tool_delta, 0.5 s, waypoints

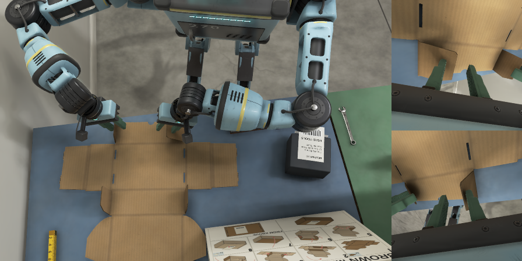R -273 1015 449, 32 95 0, -95 32 1, 34. L -120 1041 452, -42 91 0, -91 -42 1, 40. Base. Camera 1098, -2 92 39, 100 3 0

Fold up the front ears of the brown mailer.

R592518477477495501496 L494491453527511502492 B499500500
